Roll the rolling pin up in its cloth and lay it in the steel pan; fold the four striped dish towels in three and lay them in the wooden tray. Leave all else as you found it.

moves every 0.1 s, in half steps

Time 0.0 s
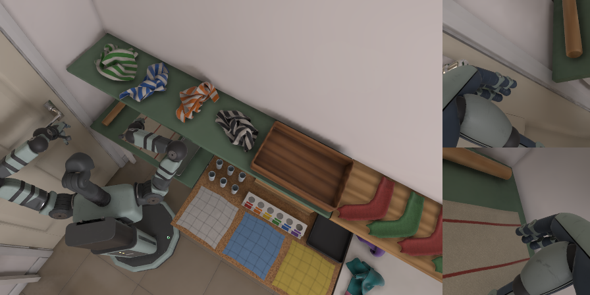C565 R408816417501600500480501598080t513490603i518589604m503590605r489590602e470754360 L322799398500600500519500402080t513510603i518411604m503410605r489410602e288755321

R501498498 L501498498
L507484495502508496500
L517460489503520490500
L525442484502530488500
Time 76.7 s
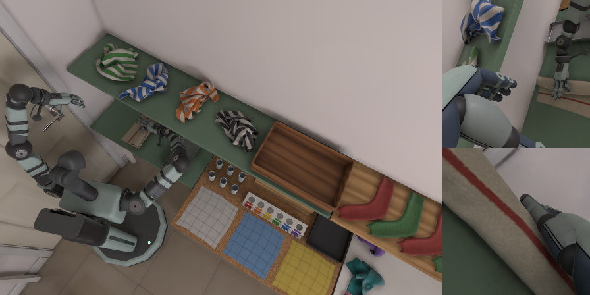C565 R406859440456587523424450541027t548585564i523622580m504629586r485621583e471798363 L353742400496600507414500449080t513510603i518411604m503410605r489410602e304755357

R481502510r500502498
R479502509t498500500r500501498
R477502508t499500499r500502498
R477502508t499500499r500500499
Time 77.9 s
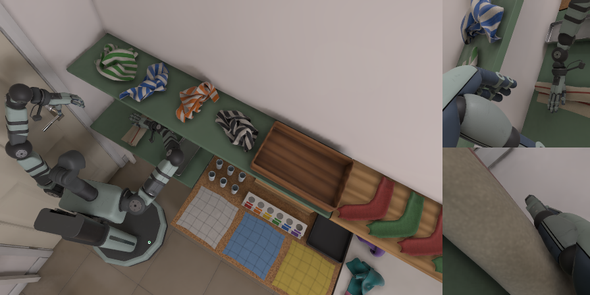C565 R394859447456587523424450541025t545588562i523622580m504629586r485622582e462798372 L353742400496600507414500449080t513510603i518411604m503410605r489410602e304755357

hold
Rt502499500
hold
R501496498
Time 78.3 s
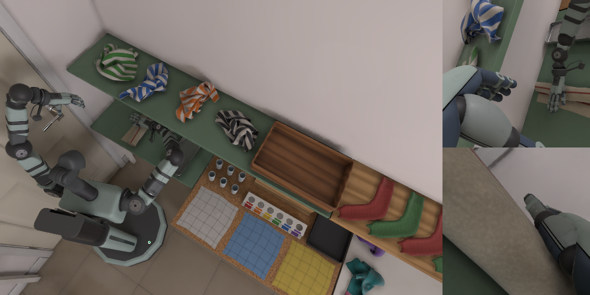C565 R394859447456587523424450541025t546587562i523622580m504629586r485622582e462798372 L353742400496600507414500449080t513510603i518411604m503410605r489410602e304755357

R508478493
R521466486
R537470477t500500501
R548486469
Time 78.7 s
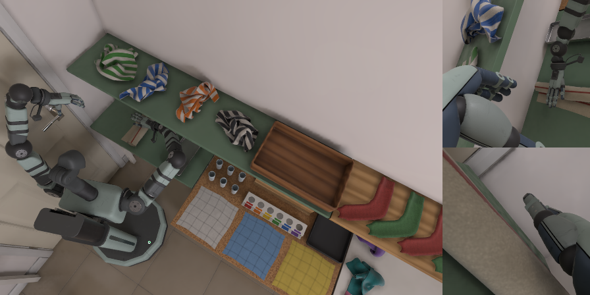C565 R398854445456587523424450541026t547587562i523622580m504629586r485622582e465795368 L353742400496600507414500449080t513510603i518411604m503410605r489410602e304755357

R554492468
R553496469
R549508472
R543516475
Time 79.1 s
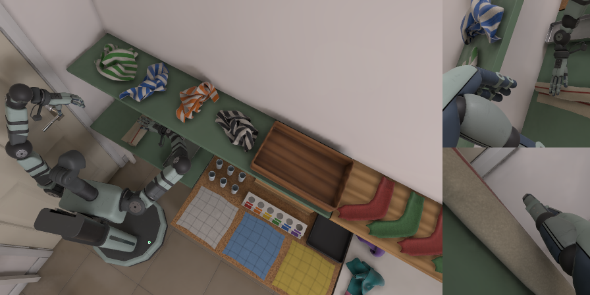C565 R410854439456587523424450541026t547587563i523622580m504629586r485622582e472795360 L353742400496600507414500449080t513510603i518411604m503410605r489410602e304755357

R524510485
R507502495
hold
hold
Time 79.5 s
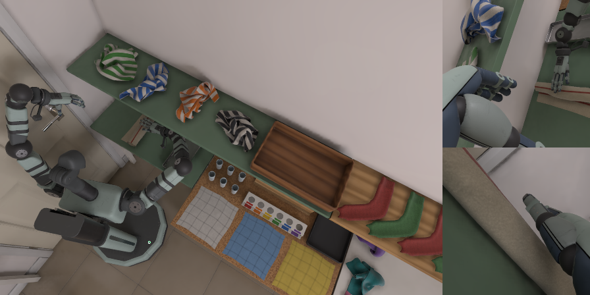C565 R413856437456587523424450541026t547587563i523622580m504629586r485622582e473795358 L353742400496600507414500449080t513510603i518411604m503410605r489410602e304755357

hold
R498504499
R499508497
R499510497
R499510497
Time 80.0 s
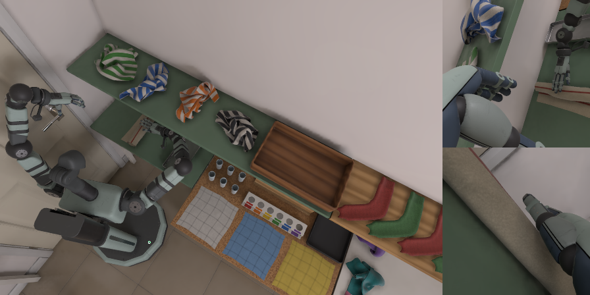C565 R413857437456587523424450541026t547587563i523622580m504629586r485622582e473796359 L353742400496600507414500449080t513510603i518411604m503410605r489410602e304755357

R498510499
R498510499
R501510498
R501510498
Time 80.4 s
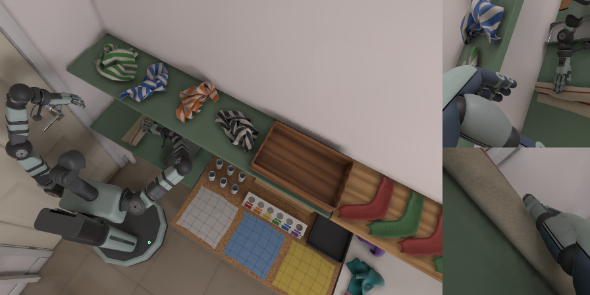C565 R413860437456587523424450541026t547587563i523622580m504629586r485622582e473797359 L353742400496600507414500449080t513510603i518411604m503410605r489410602e304755357

R499510497
R498508499
R498506499
R498498499i500499501
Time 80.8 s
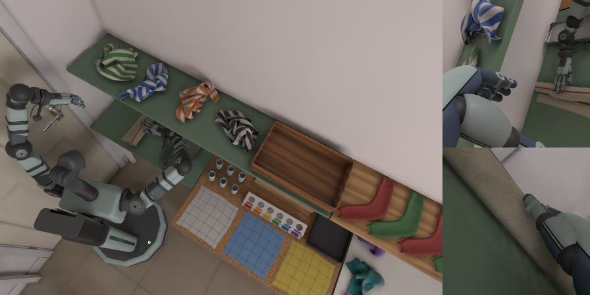C565 R413861437455586524424450541026t547587563i523623579m503629585r485623580e474798360 L353742400496600507414500449080t513510603i518411604m503410605r489410602e304755357

hold
R499498497i500498502r500498503
Ri500497503r500498503
Rr500497503
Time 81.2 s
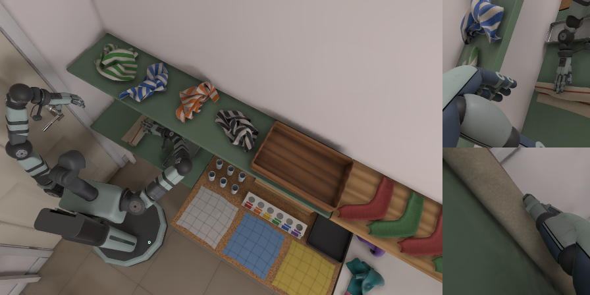C565 R413861437456586523424450541025t547587563i522622580m503629585r485623581e474798360 L353742400496600507414500449080t513510603i518411604m503410605r489410602e304755357

Ri500497503
hold
hold
R496502500
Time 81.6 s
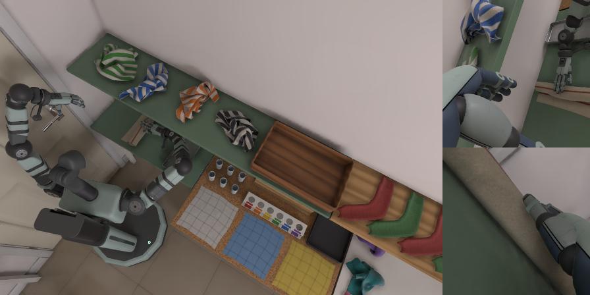C565 R413860437455586524424450541025t547587563i522621581m503629585r485622582e474798360 L353742400496600507414500449080t513510603i518411604m503410605r489410602e304755357

R488504505i500498503
R481502510
R476502510
R476500510
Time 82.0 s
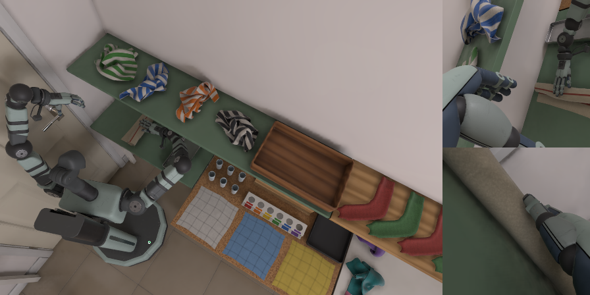C565 R410861439455586523424450541025t547587563i522621581m503629585r485621582e472798362 L353742400496600507414500449080t513510603i518411604m503410605r489410602e304755357

R476500510
R478500511r500501500
R478500511r500501499
R476500510r500501499
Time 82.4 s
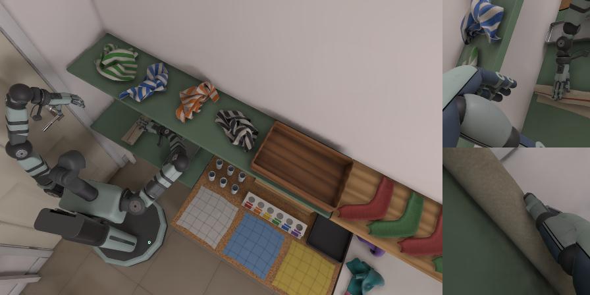C565 R405861441455586523424450541024t548588561i522619583m503629585r485622582e469798365 L353742400496600507414500449080t513510603i518411604m503410605r489410602e304755357

R476502510t499500501i500501499r500501498
R476502510i500502498r500501498
R478502511t499499502r500502497
R478502511t500498503r500502496
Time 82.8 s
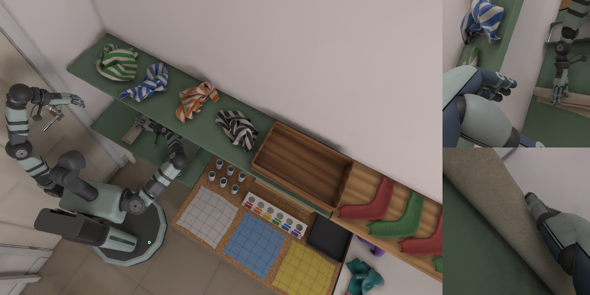C565 R401860443455586523424450541024t547588561i522621582m503629585r485620584e466798368 L353742400496600507414500449080t513510603i518411604m503410605r489410602e304755357

R478502511t499499503
R478502511r500502497
R478502511t499499503
R478502511
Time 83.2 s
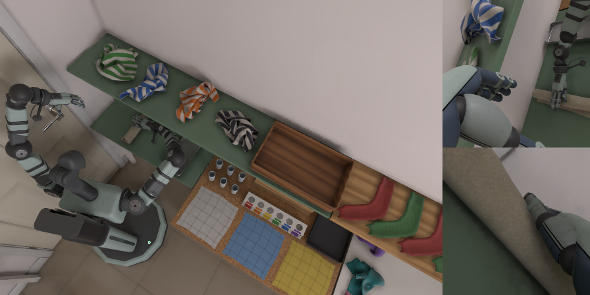C565 R396860446455586523424450541024t547588562i522621581m503629585r486620584e463798371 L353742400496600507414500449080t513510603i518411604m503410605r489410602e304755357

R478502511t498499503
R479502509t500498503
R479504509r500502497
R478504511t499499502
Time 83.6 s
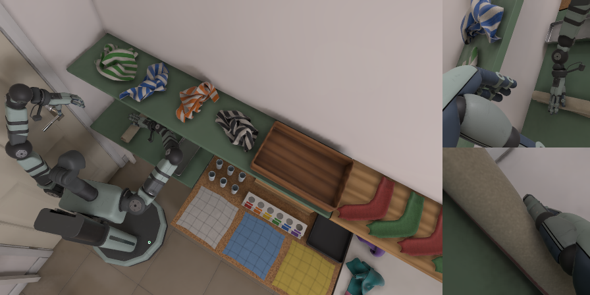C565 R392859448455586523424450541025t547587563i522621581m503629585r486620584e460798373 L353742400496600507414500449080t513510603i518411604m503410605r489410602e304755357

R478504511
R478502511
R478502511
R478504511
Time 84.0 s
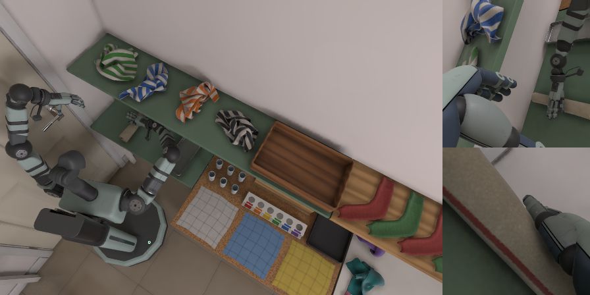C565 R387859450456587523424450541025t546587563i522621581m503629585r486620585e457799376 L353742400496600507414500449080t513510603i518411604m503410605r489410602e304755357

R478502511
R479502509t500499500
R479502509t500500499
R479502509
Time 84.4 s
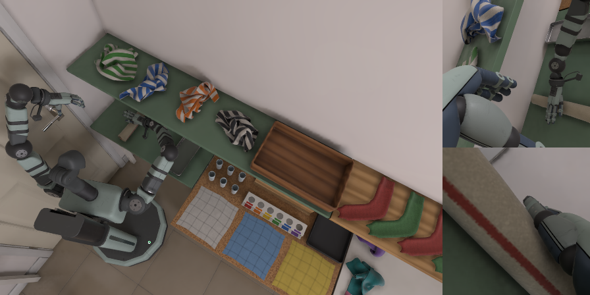C565 R383859453456587523424450541025t545587564i522621581m503629585r486620585e454800378 L353742400496600507414500449080t513510603i518411604m503410605r489410602e304755357

R476502510
R480502507t501500500
R489504503t500501500
Rt501501500
